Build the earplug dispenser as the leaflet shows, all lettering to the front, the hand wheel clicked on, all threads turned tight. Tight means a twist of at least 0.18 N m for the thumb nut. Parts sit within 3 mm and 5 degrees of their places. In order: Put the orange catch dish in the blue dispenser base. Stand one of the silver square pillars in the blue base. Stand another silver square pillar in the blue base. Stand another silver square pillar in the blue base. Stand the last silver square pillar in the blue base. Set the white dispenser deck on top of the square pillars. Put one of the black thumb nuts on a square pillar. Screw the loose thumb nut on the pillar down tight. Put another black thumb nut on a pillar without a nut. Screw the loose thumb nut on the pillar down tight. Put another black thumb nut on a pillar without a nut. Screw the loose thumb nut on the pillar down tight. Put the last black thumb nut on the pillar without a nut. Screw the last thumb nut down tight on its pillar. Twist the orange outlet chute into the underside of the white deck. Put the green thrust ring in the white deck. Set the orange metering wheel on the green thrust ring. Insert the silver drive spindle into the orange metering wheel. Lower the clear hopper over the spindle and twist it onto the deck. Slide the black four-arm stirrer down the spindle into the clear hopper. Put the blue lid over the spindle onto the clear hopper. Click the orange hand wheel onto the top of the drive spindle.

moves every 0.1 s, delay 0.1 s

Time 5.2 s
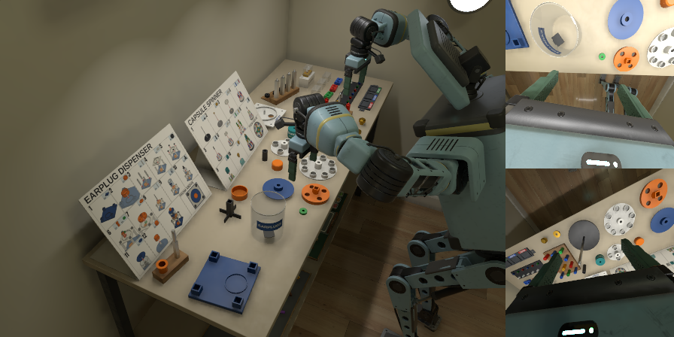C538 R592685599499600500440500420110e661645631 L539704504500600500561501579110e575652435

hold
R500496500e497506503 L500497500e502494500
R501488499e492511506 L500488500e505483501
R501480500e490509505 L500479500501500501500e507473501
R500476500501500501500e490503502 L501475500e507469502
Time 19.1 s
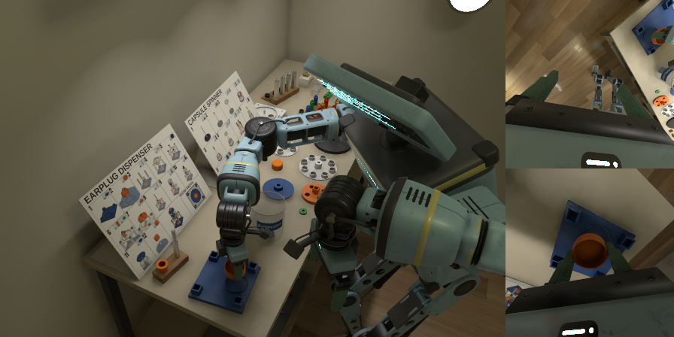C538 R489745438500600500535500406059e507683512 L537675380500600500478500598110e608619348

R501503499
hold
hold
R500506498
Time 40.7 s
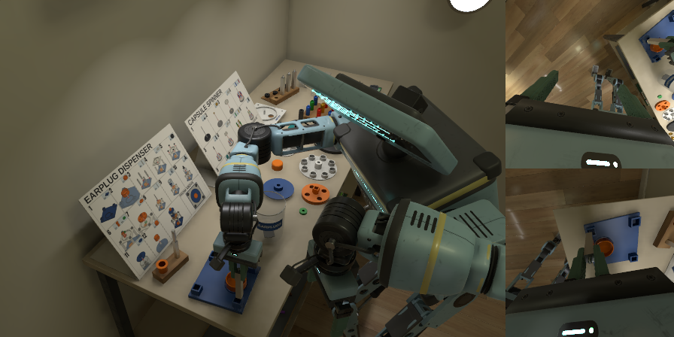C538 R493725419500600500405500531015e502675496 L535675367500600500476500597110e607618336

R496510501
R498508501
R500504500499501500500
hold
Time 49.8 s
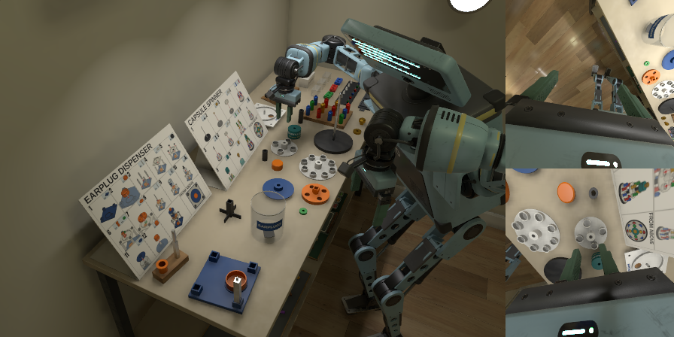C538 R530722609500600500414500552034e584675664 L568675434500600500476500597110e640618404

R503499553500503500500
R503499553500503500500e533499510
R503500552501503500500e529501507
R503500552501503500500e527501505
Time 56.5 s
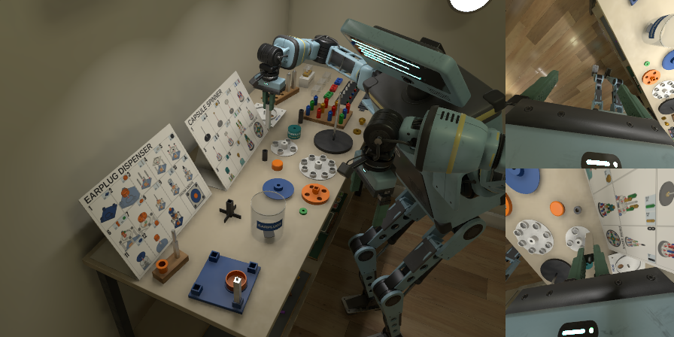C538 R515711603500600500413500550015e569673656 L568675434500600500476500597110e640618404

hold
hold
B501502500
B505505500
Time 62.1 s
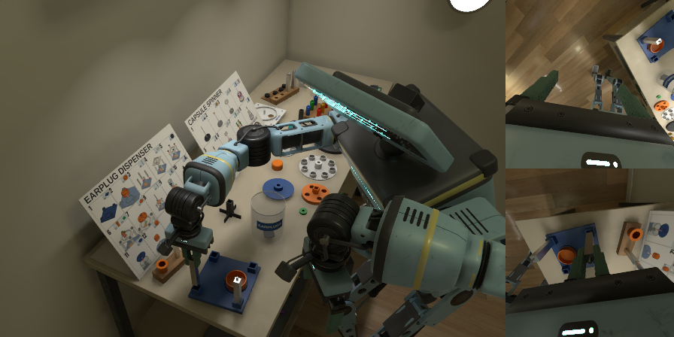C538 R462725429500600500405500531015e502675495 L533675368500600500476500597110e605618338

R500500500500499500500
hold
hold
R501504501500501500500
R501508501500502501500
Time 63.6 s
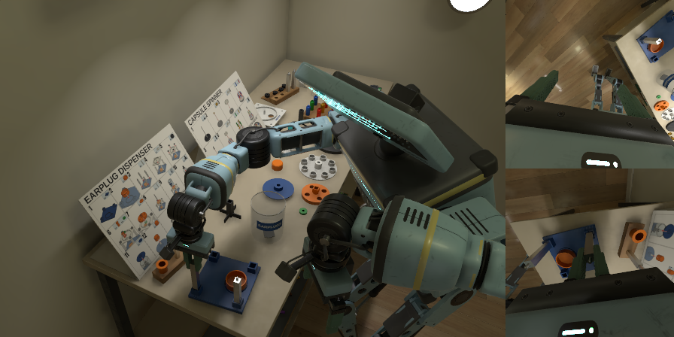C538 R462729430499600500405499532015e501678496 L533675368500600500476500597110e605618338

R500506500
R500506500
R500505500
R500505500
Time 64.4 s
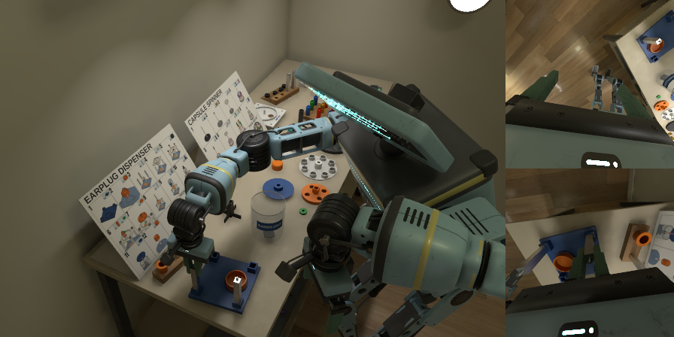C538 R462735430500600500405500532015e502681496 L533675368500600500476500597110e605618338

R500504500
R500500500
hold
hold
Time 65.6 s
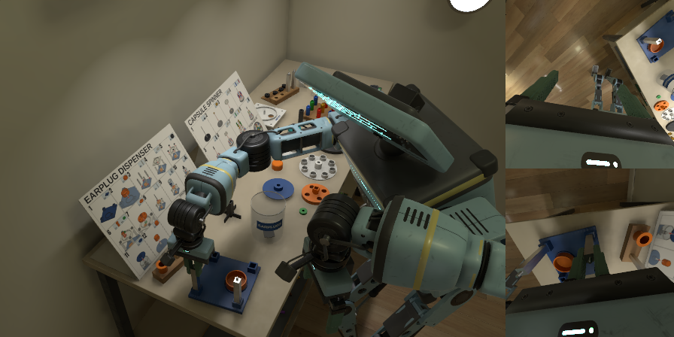C538 R462735430500600500405500532016e502681496 L533675368500600500476500597110e605618338

hold
hold
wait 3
R500489500
R500477501500500500503
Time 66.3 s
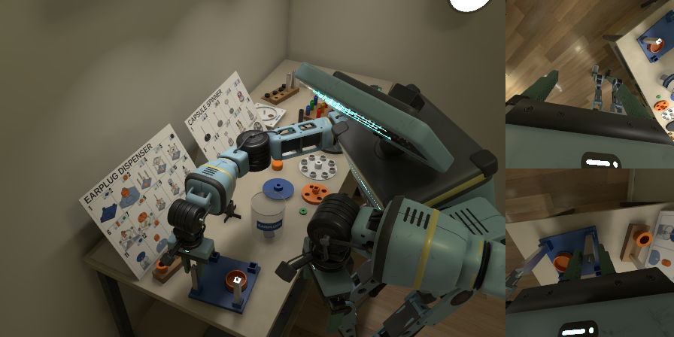C538 R462735430500600500405500532028e502681496 L533675368500600500476500597110e605618338

R501465505
R502462512500501500503
R504477526500502500500
R506499537500502499500
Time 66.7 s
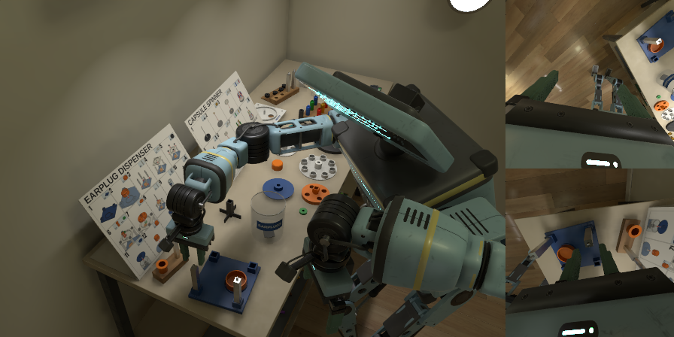C538 R463720433499600500406500533034e500673503 L533675368500600500476500597110e605618338

R504510533500502499500
R503510521
R502506509
R501503502500500500500
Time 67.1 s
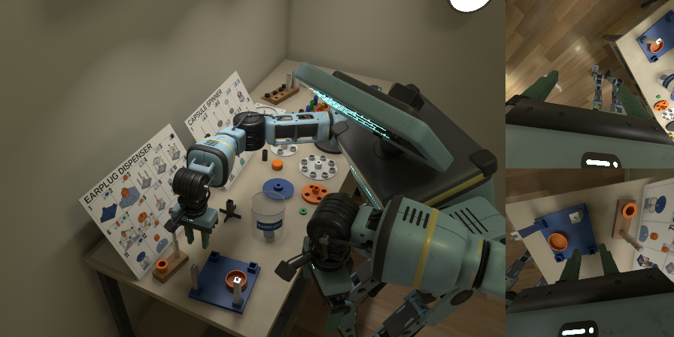C538 R464723445500600500406500535034e498676515 L533675369500600500476500597110e605618338

hold
hold
hold
B498498500
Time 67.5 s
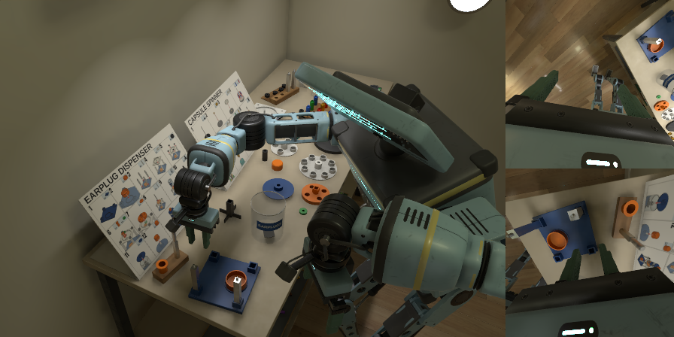C538 R465723445500600500406500535034e498676515 L533675369500600500476500597110e605618338

B494494500
B490488500
B486484500
B482480500
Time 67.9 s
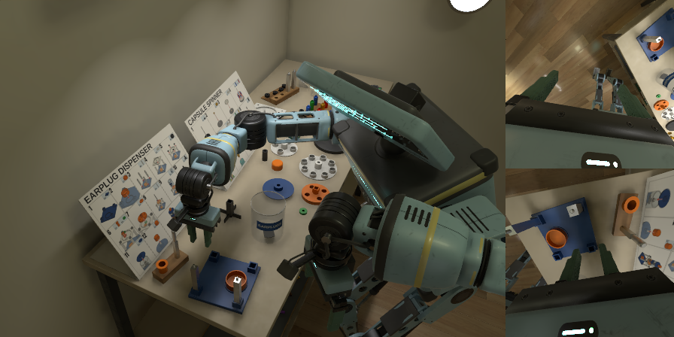C538 R467723449500600500406500535034e501676520 L535676372500600500476500597110e607618343

B478476500
B475472500
B473469500
B471467500
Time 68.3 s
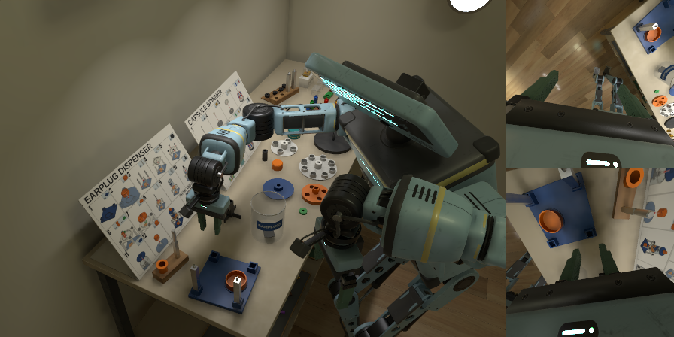C538 R473723462500600500406500535034e508676534 L542675385500600500476500597110e615618357

B469465500
B468464501
B467463501
B466463500
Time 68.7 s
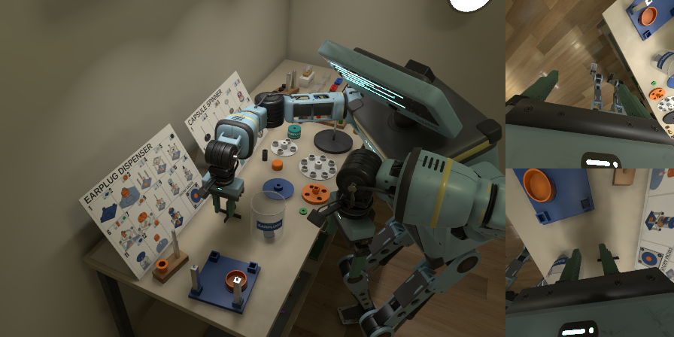C538 R481723478500600500406500535034e515676547 L550675401500600500476500597110e622618370

B467463500
B468463500
B469465500
B471467500
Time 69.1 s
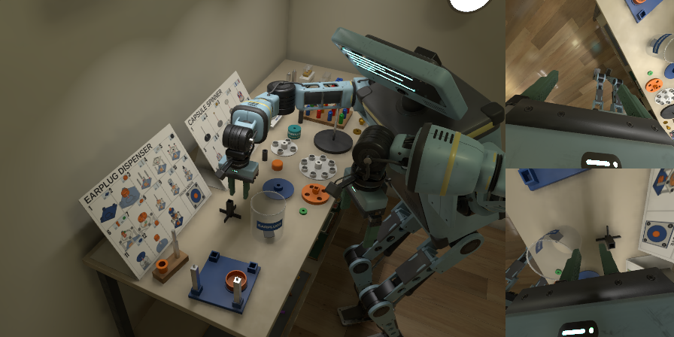C538 R493723500500600500406500535034e527676571 L561675423500600500476500597110e634618394

B473470500
B476473500
B479477500
B482480500
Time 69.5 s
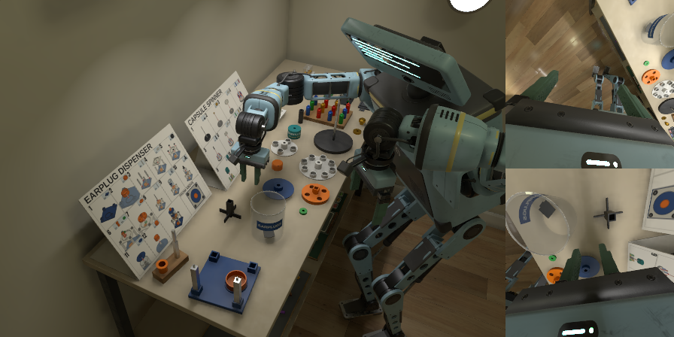C538 R500723515500600500406500535034e534676585 L569675438500600500476500597110e642618408

B486485500
B491489500
B495494500
hold
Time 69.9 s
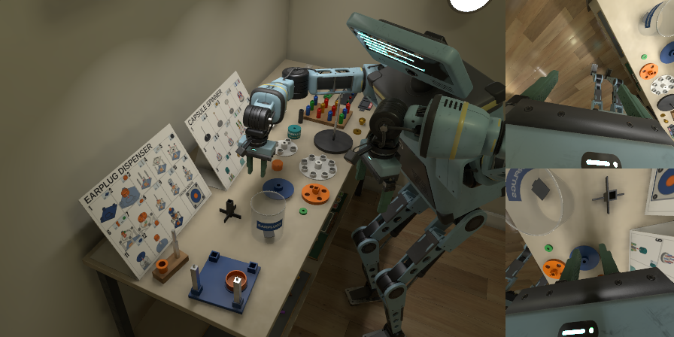C538 R504723522500600499406500535034e537676591 L573675445500600500476500597110e644618414

hold
hold
hold
hold
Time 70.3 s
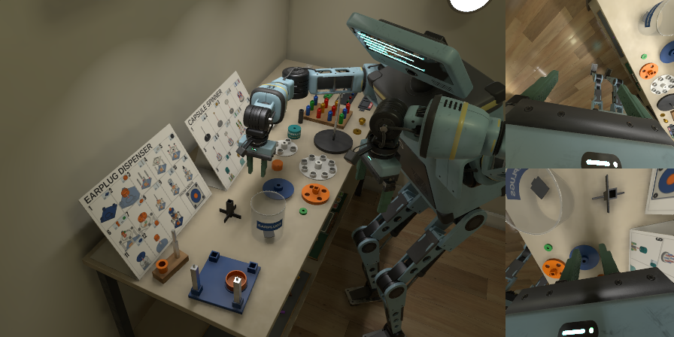C538 R504723522500600500406500535034e537676591 L573675445500600500476500597110e645618414

R502500511
R505500524500501500500
R508500539500502500500
R510499549500503500500
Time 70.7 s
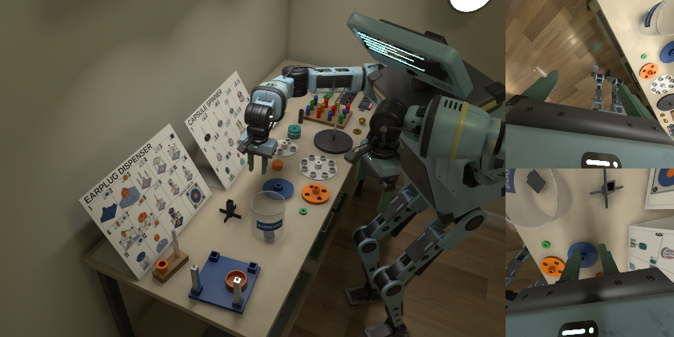C538 R506723529500600500407500536034e537677602 L573675445500600500476500597110e645618414

R510499554500503500500
R511499555500503499500
R511499555500503499500
R511500554500503499500
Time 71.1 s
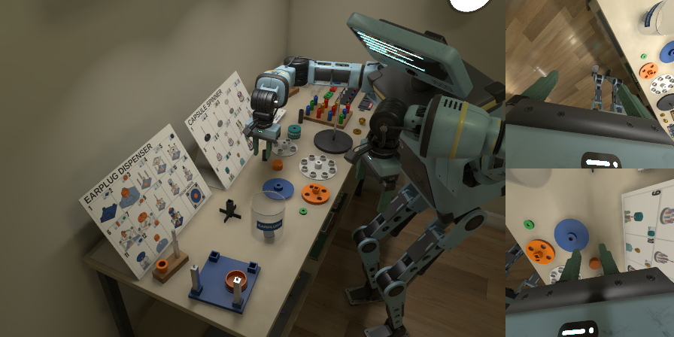C538 R510723552499600499409500540034e542678625 L573675445500600500476500597110e645618414

R511500555500503499500
R511499555501503499500
R511499555501503500500
R511500554500503500500
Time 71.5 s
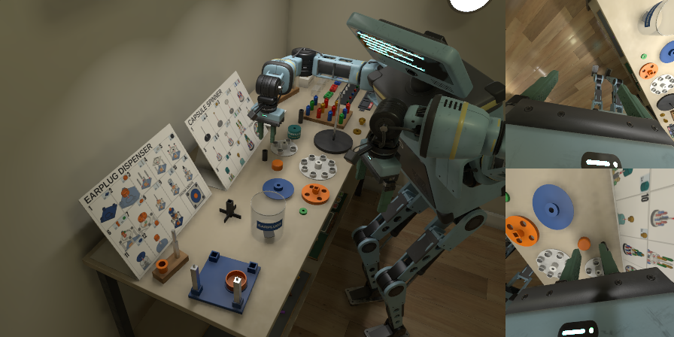C538 R514723576500600500410500544034e553678645 L573675445500600500476500597110e645618414

R511500554500503499500e533495539
R510499554500503499500
R510498554500503500500
R511499554501503500500
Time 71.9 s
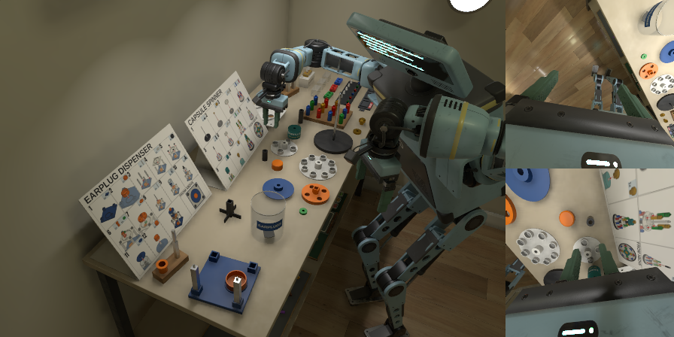C538 R518722596500600499412500548034e564677658 L573675445500600500476500597110e645618414

R511500554501503500500
R511500554500503500500
R511499555500503499500
R511499554500503499500
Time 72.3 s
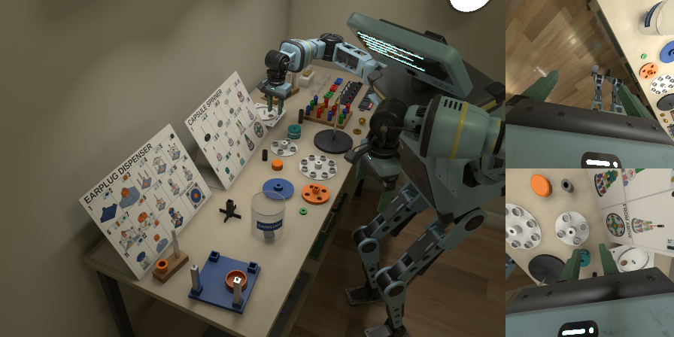C538 R523722623500600499415500552034e585675672 L573675445500600500476500597110e645618414

R510499554500502500500
R510499554501502500500
R511499554501503500500
R511500555500503500500
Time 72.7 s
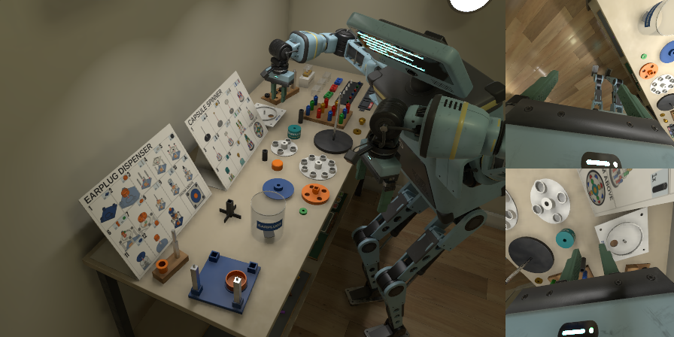C538 R527722644500600500416500555034e596674677 L573675445500600500476500597110e645618414

R511500555500503500500e525499506
R511499554500503500500e521501504
R511499554501503500500
R511500554501503500500
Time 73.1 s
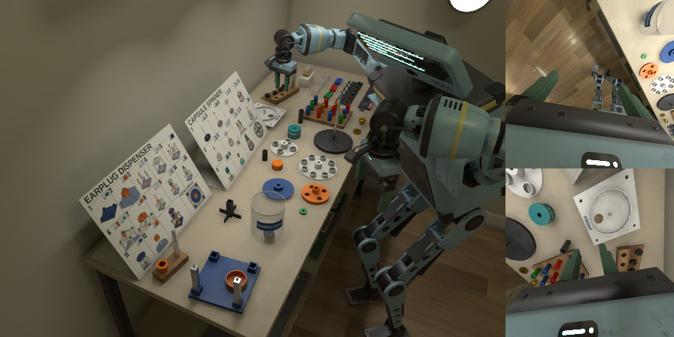C538 R532722670500600499419500559034e609673680 L573675445500600500476500597110e645618414

R510500554500503500500
R511499554500503500500
R511499554501503500500
R511499554501503500500e497503500
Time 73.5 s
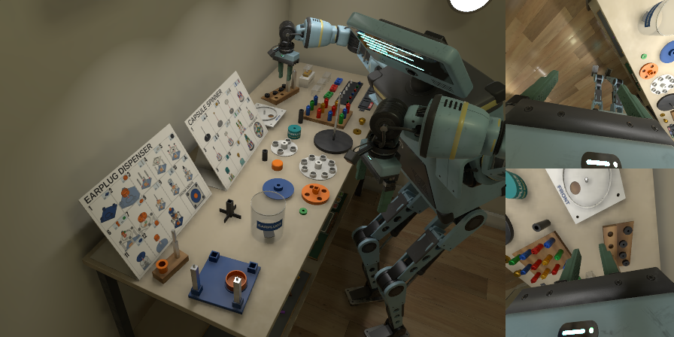C538 R536721694500600499422501562034e612672680 L573675445500600500476500597110e645618414

R510499551501503500500
R508499546501503500500
R506500535
R504500522
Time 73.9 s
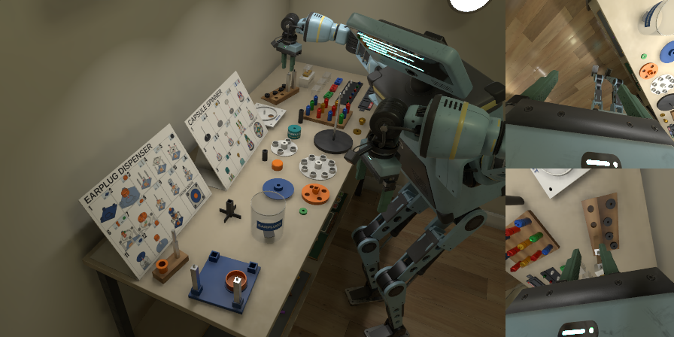C538 R540721715500600499425500566034e608673680 L573675445500600500476500597110e645618414

R501500510
R500500503
R500500500500501500500
hold
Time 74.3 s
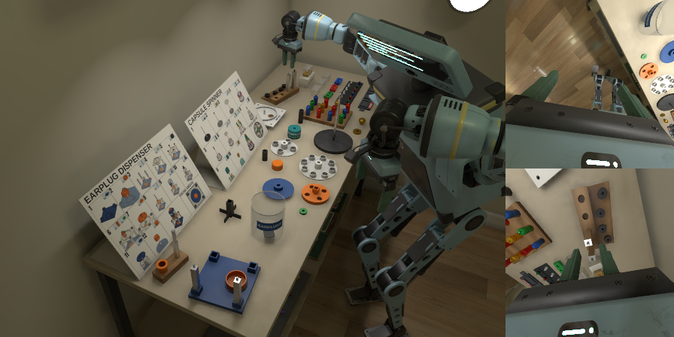C538 R541721719500600500425500566034e606673679 L573675445500600500476500597110e645618414

R500501500
R501507500
R502514499
R502519499
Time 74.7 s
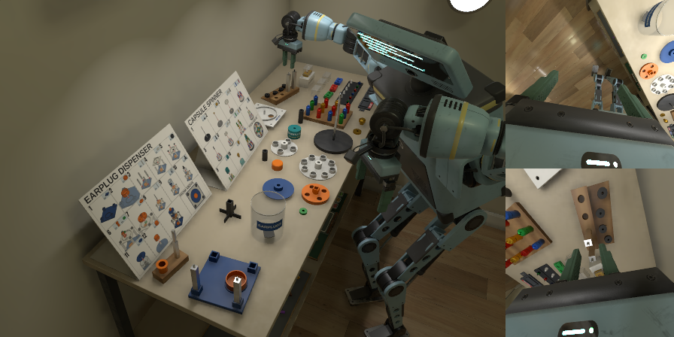C538 R541722719500600500425500567034e607673679 L573675445500600500476500597110e645618414

R501521499500501500500
R501522499
R500521500
R500518500
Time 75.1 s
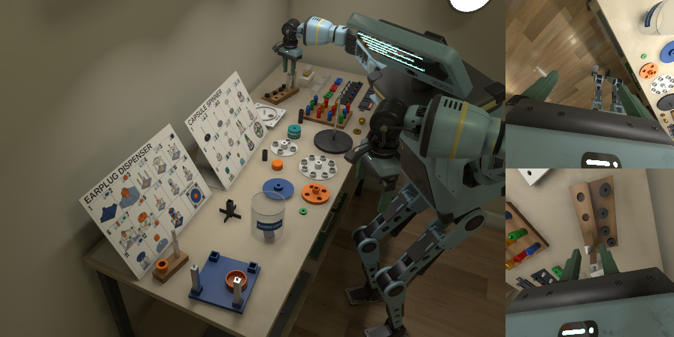C538 R542732719501600500426501567034e608673680 L573675445500600500476500597110e645618414

R500513500
R500507500
R500502500
hold
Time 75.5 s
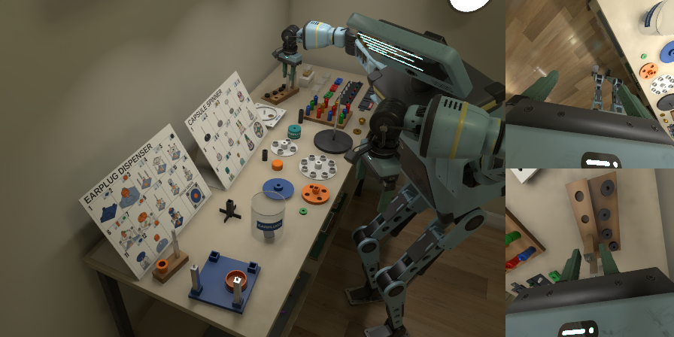C538 R542737719500600500426501567034e607673679 L573675445500600500476500597110e645618414

R500499500500500500473
hold
hold
hold
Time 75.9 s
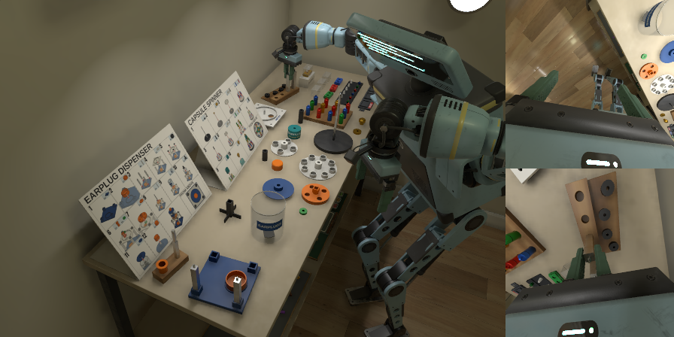C538 R542737719500600500426501567015e607673679 L573675445500600500476500597110e645618414

hold
hold
R500489500
R500477500
R500463499e504500500
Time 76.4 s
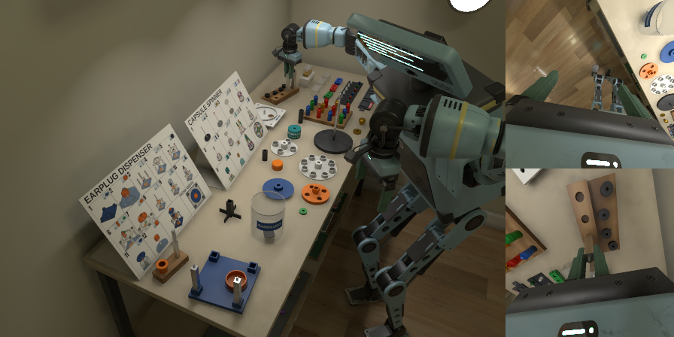C538 R542732719500600500426500567015e608673680 L573675445500600500476500597110e645618414

R499453494500499500500
R497454482
R496462469501498500500
R494475458
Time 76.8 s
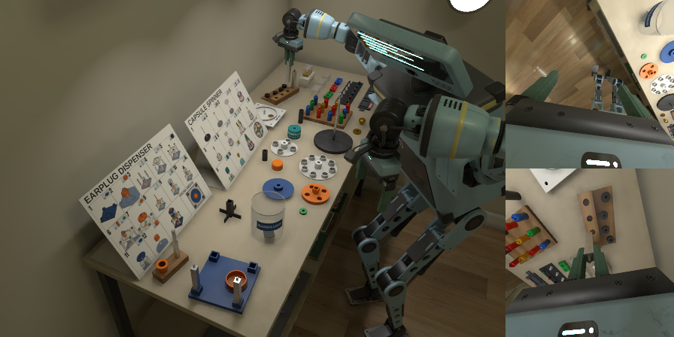C538 R541716713500600500425500566015e609672680 L573675445500600500476500597110e645618414

R493488451500498500500
R492495447499497500500e504503501
R492497446499497500500
R492497446499497500500
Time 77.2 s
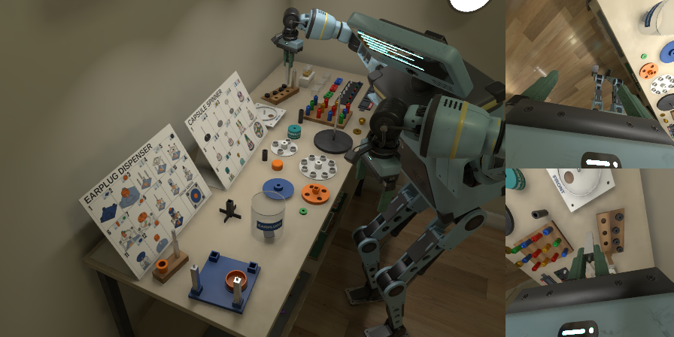C538 R538710692499600501423498563015e613672680 L573675445500600500476500597110e645618414

R493498446499497499500
R493497446499497499500
R492497446499497500500
R492497446499497500500
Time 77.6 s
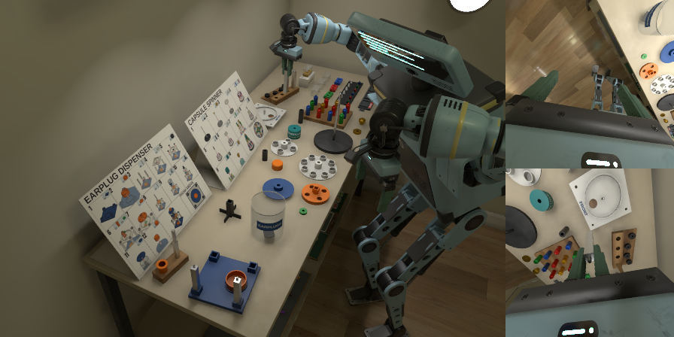C538 R535708670500600501420499560015e611672680 L573675445500600500476500597110e645618414

R492498446499497500500
R492497446499497500500
R493497446500497500500
R493496447500497500500
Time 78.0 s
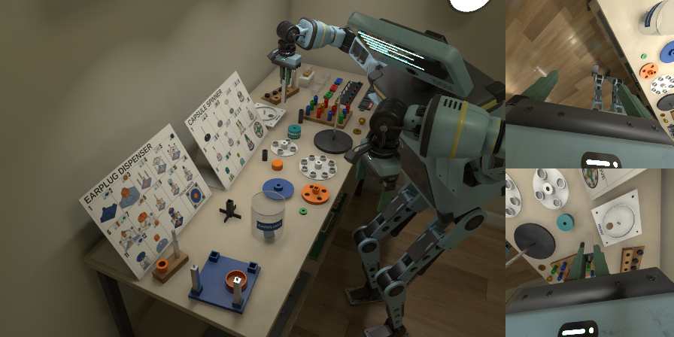C538 R532707643499600501417499556015e598672677 L573675445500600500476500597110e645618414

R492496447500497500500
R492497447499497500500
R493497447499497499500
R493497447500497500500e460500480
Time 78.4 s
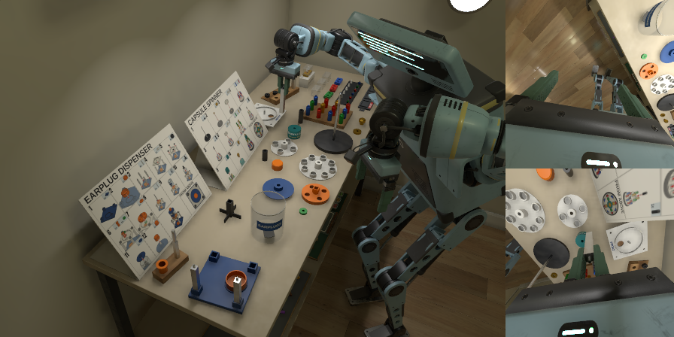C538 R529706623499600500415499553015e587673673 L573675445500600500476500597110e645618414

R492496447500497500500e461496477
R492495447500497500500e461498474
R492496447500497500500e461499470
R493498447500497500500
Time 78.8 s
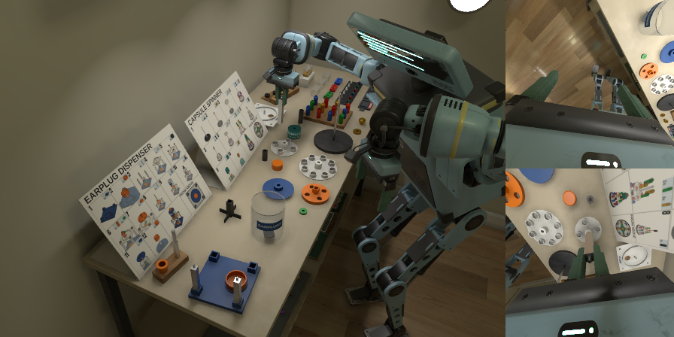C538 R526704597500600501413499549015e565673659 L573676445500600500476500597110e645618414

R493496447499497500500e466494465
R492496448499497500500e470487464
R493497448500497501500e472488462
R493497450500498501500e476485462
